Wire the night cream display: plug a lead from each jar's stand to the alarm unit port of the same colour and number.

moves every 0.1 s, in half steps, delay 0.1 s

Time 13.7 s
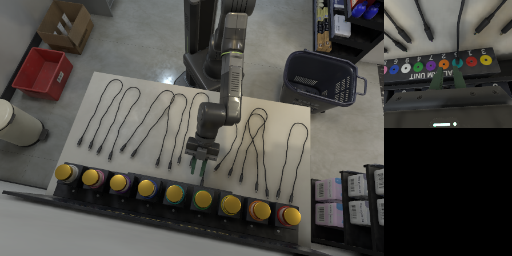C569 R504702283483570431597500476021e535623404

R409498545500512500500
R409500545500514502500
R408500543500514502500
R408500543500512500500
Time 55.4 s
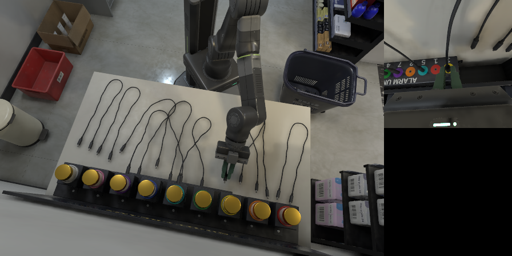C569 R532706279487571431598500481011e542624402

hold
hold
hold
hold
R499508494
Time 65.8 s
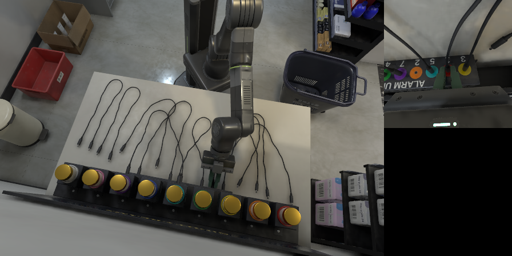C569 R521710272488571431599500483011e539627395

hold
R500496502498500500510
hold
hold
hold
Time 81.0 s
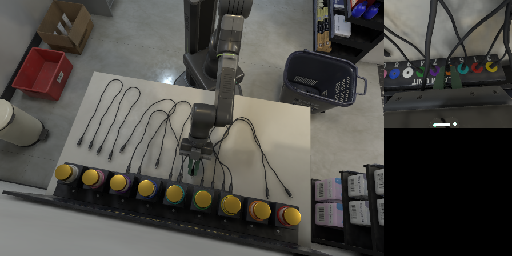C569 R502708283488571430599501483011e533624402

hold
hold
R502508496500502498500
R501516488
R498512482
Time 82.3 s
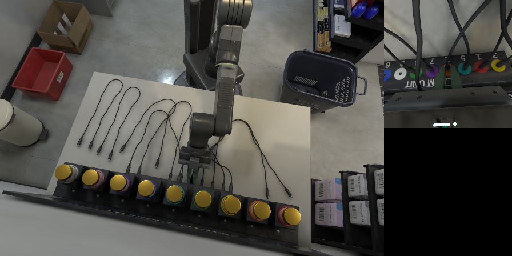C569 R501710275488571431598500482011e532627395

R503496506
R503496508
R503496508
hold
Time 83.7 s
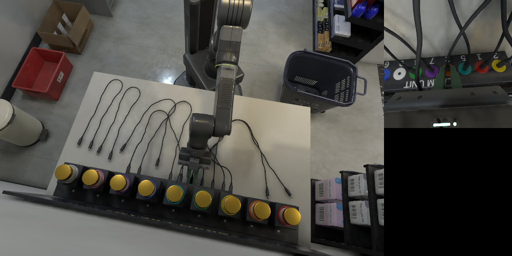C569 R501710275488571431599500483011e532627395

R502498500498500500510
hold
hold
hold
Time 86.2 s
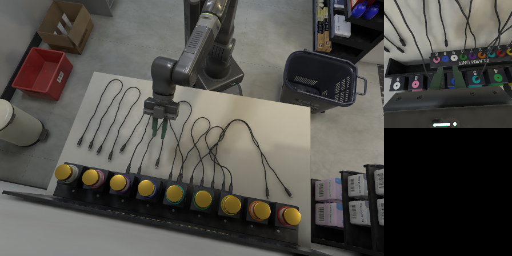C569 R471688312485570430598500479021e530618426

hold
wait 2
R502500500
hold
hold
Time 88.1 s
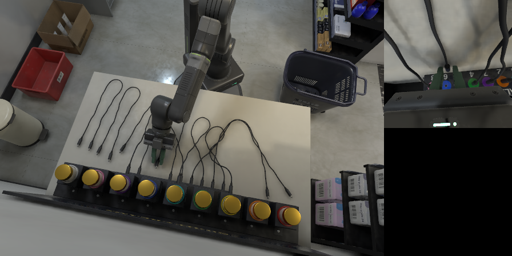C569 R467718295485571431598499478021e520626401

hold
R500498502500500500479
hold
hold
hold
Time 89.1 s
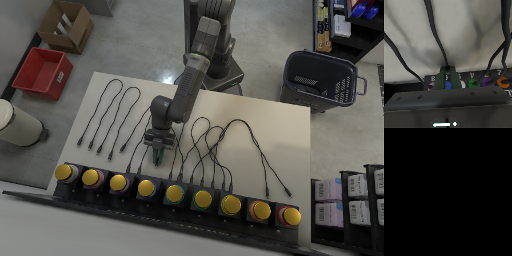C569 R467718295485571431598499478010e519626400

R506438532
R510422549
R511416561500498500500
R515416561
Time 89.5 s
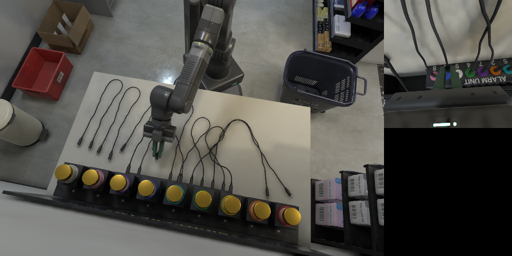C569 R468707300485570431598499478010e523622410

R529416543502498500500
R549420518
R567438484500498500500
R580456458
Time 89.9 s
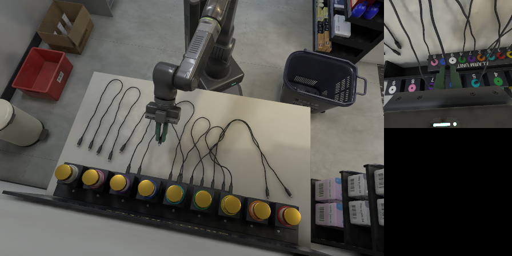C569 R474689310486571431598500480010e530618425

R586464443500498500500
R586466441500496500500
R586468441
R584468442
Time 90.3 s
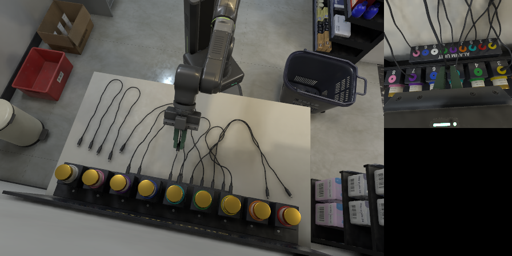C569 R492680299487571431598500481010e533618423

R579476440498498500500
R570490441
R550514444
R529532452
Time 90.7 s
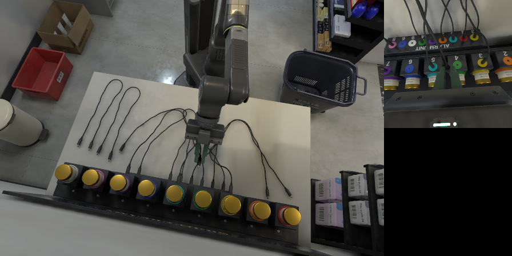C569 R509676286487571431598500482010e536620416

R514532466
R506522479
R501510492500498500500
R500502500
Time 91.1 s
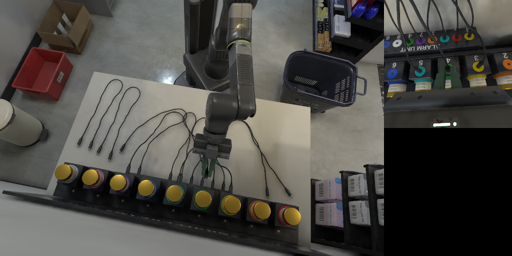C569 R513682278488571431598500482010e537622407

hold
hold
hold
hold
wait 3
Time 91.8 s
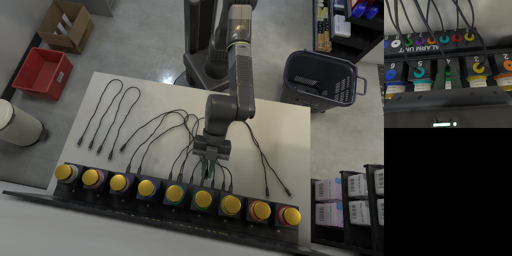C569 R513683277488571431599500483010e536622407

R497506494
R496514486498502500500
R496512482
R498504484
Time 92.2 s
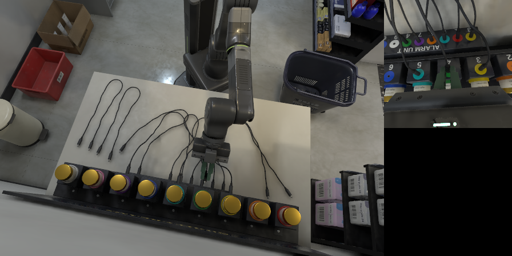C569 R512685275488571430598500482009e536623405

R498498484
R498498484
R496500482
R496500482
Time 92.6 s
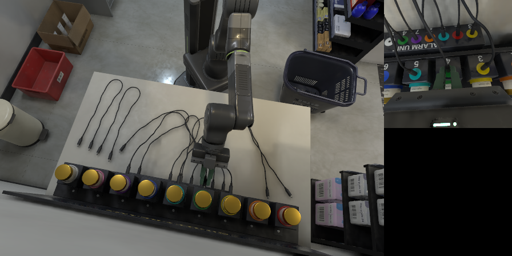C569 R512685271488571430598500482010e536624401

R496500480
R496502480
R497500492
R500496504
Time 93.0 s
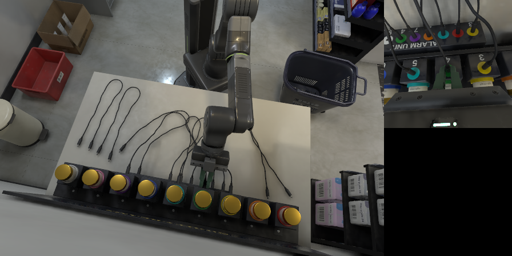C569 R511685270488571431598500483011e536626399

R501496506
hold
hold
R499496506500500500510
hold
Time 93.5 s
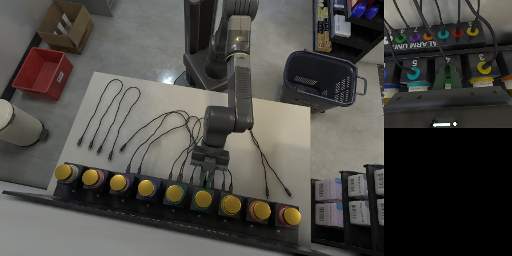C569 R511685270488571430598500483011e536625400

hold
hold
hold
hold
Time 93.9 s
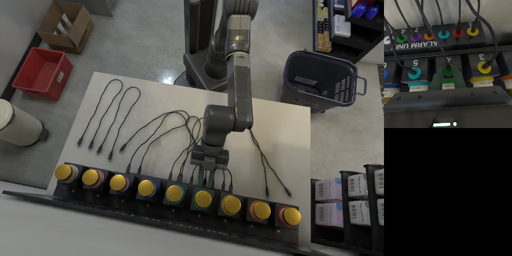C569 R511685270488571430598500483021e536625400

R503490508
R504476518
R508458533500498500500
R516442546
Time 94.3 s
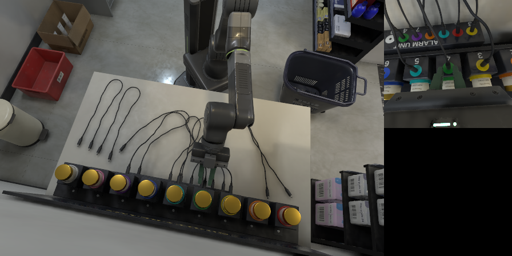C569 R512682272488571430598500483021e536624402

R535444554500496500500
R561466553500492500500
R582494545500492500500
R593516533500492500500
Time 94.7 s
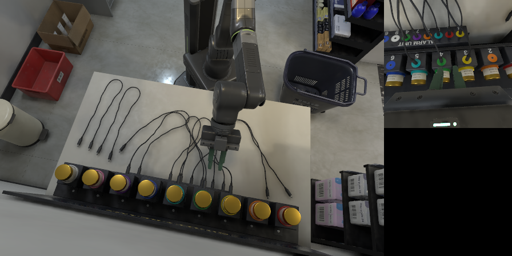C569 R521673283491571430599500487021e538620414

R596528527500490500500
R594530527500490500500
R593532523500490500500
R594538515500490500500
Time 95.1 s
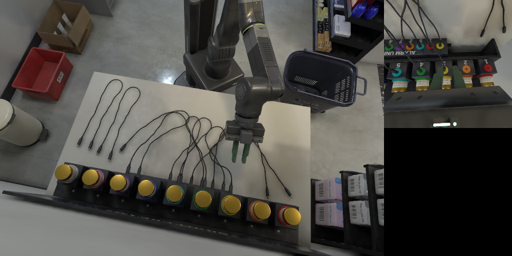C569 R541679289495570429600500493021e541619420

R588544497500492500500
R578550475500494500500
R567556458
R562558448500496498500
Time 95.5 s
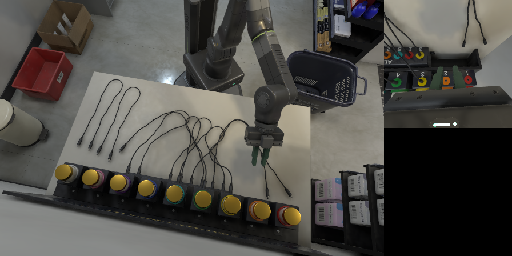C569 R559689287498571429600501498021e545620416

R557554451
R547546458500498500500
R536534467500498500500
R524522479
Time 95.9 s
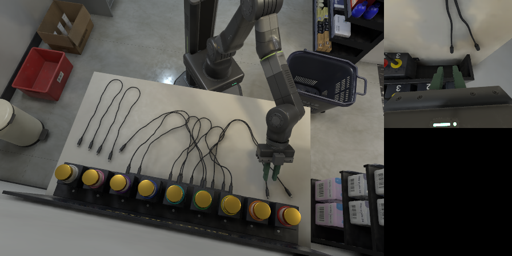C569 R571700276500571430600500500021e552625403

R511510491
R504502498
hold
hold
hold
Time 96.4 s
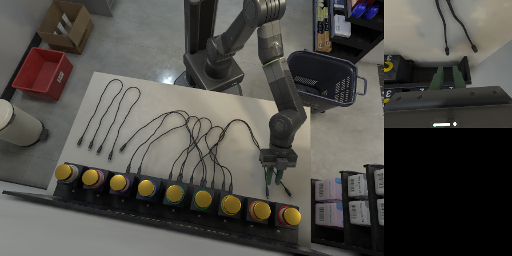C569 R574703274500571429600500501021e555627398

hold
R498498500
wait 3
R500510496
R501522488
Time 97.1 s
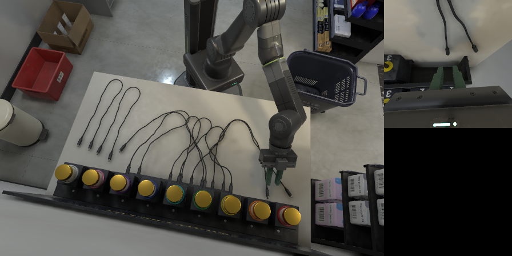C569 R573703274500571429600500501021e555627398

R499538478
R499546474
R499548478
R501544488
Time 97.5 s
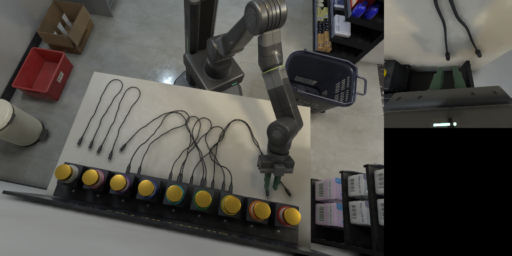C569 R573711269500571429600500500021e556631392

R502532496
R502520500
R500508502
hold
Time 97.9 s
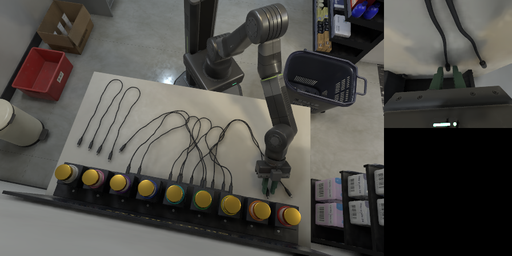C569 R574718267500571429600500500021e557633388

hold
R500498502500500500479
hold
hold
hold
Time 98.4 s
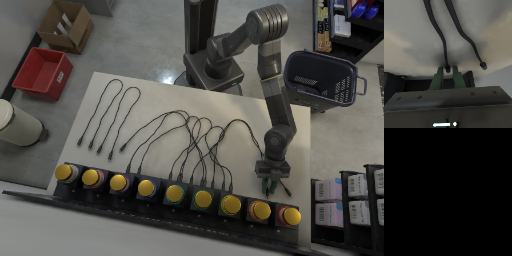C569 R574719267500571429600500500011e557634388

R500496502
R500482504
R499462508498502500500
R492440521498506500500
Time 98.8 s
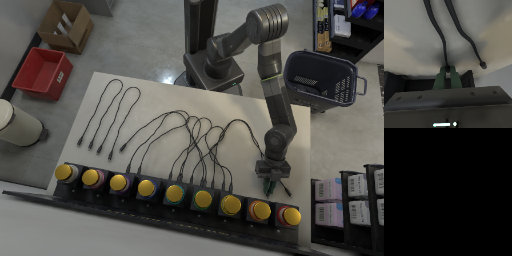C569 R574717267500571429600500501010e557633388

R484426532500510500500
R468416534500512500500
R453416526500512500500
R444416521500512500500
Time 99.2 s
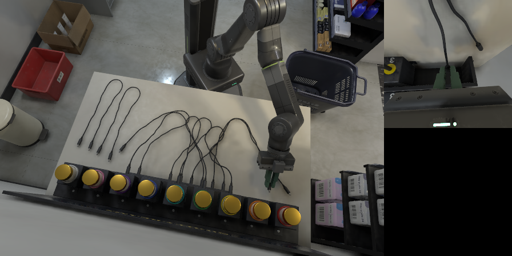C569 R570703273496570429600500494010e554628398

R443420515500512500500
R451432498500510500500
R461452480500508500500
R475472475500506500500
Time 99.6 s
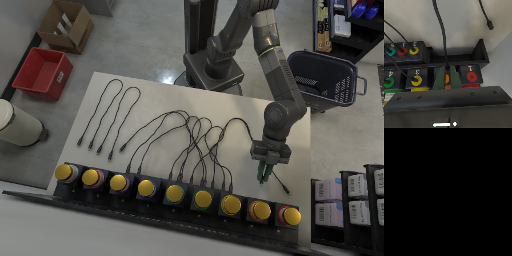C569 R558686275490570430599500486010e550624404

R487488477
R496496486
hold
hold
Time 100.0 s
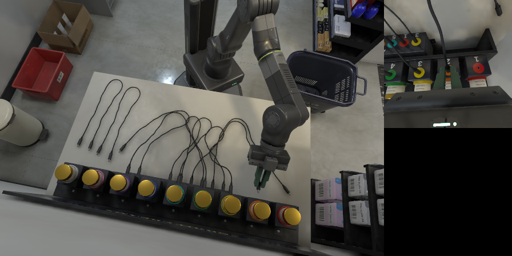C569 R555683270489571430599500484010e550626400

R500498504
R500500502
R499508494500502500500
R498514486
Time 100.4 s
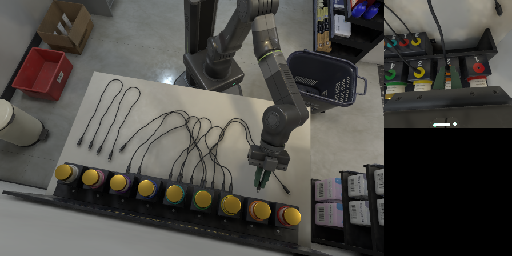C569 R555683270489570430599500484010e550626401

R496510482
R496502484
R496498486
R496498484
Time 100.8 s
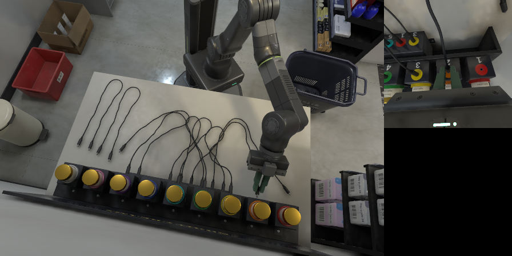C569 R554685266488571430599500483010e550627397

R494500483
R494502481
R493504479
R494504483
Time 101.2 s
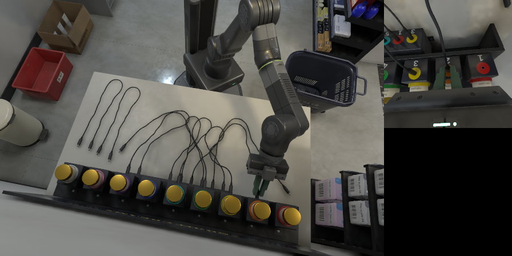C569 R554685263488571431599500483010e551629394

R497500490
R500498498
R500498500
hold
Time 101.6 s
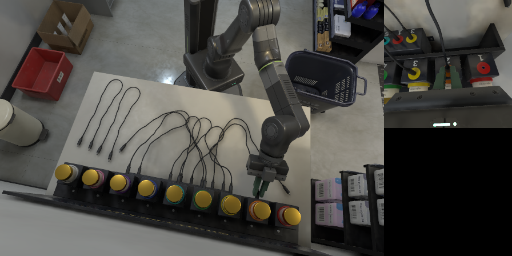C569 R554685263488571431599500483010e551629394

hold
R498498502500500500500
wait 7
R500498502500500500511
hold
hold
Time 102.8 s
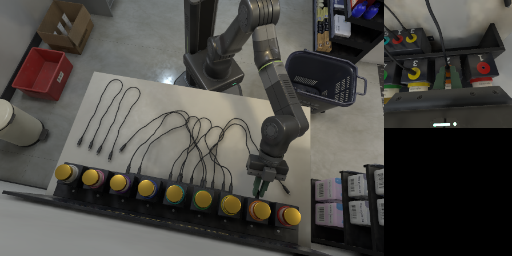C569 R554685263488571431599500483010e550629394

hold
R501494506
R502480514498502500500
R507464527
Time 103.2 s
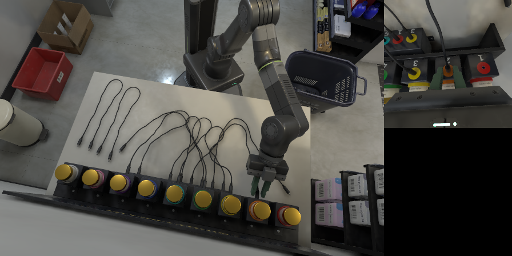C569 R554685263488571431599500483021e550629394

R516446548498504502500
R524446568500506502500
R543478575500510500500
R559520572500512500500
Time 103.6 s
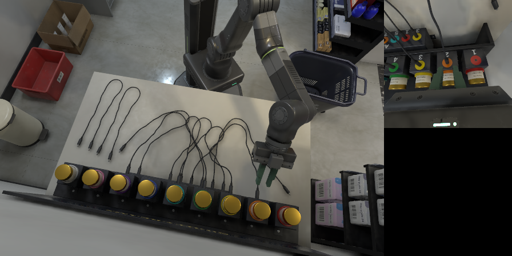C569 R557675273486570430598500480021e550624404

R571550552500512500500
R576560529500510500500
R578564493500508500500
R578558462
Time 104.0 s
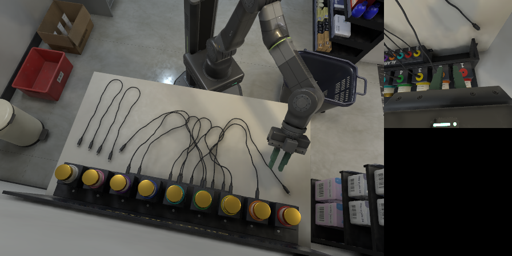C569 R571684284480570432596500472021e554623408

R576556449500504500500
R572554447500504500500
R565548452
R554538459500502498500
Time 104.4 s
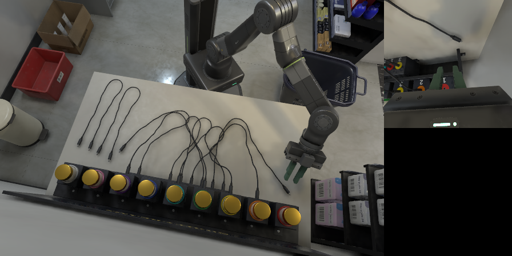C569 R588696274477570433595501468021e566632395

R539526473
R524516483
R509504493
hold
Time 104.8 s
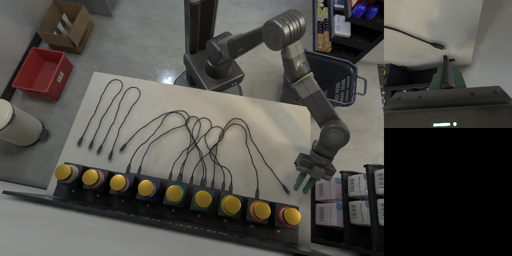C569 R597703268476570433594500467021e573639387

hold
R498498502
hold
R498494504500494500500
R499490508500484500500
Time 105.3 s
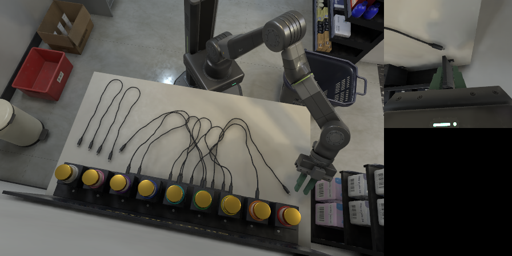C569 R598703267477570433595500468021e573639387

R497486512500474500500
R498486514500468500500
R496486515500464500500
R494488515500462500500
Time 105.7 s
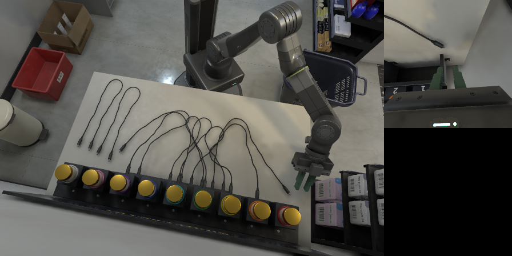C569 R597701270491570430599500487021e569635391

R490492513500462500500
R487496512500464500500
R487500512500464500500
R483504512500462500500
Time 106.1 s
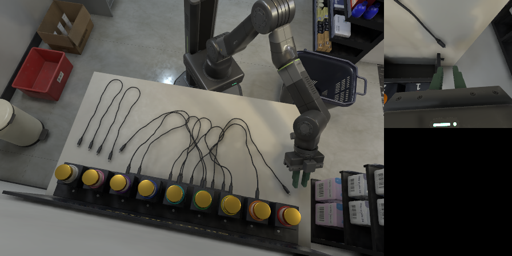C569 R595700272510570430599500515021e562630396

R479508513502462500500
R477512511502464502500
R481510508500466502500
R485508508500470500500
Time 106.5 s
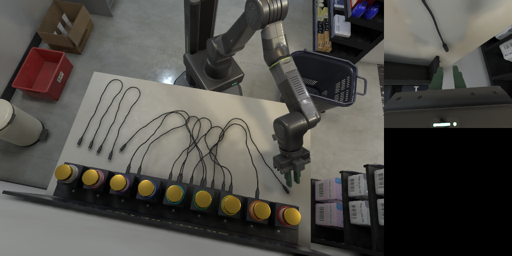C569 R591702274529571436591500541021e556628397

R489504507500480500500
R493502507500488500500
R497500504500494500500
R498500502
